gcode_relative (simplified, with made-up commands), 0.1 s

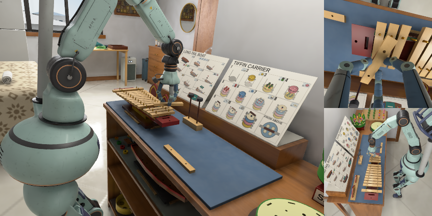R 422 1 159, 1 -1 -100, 33 94 -1, 29, tips 0 -24 146, 19 11 147, -19 12 147. Base. Camera -144 -860 501, 49 80 -34, 86 -50 7

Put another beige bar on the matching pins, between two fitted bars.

G91 G1 X-8.8 Y21.4 Z2.0 A-0.1 B0.2 C4.8 S14.8
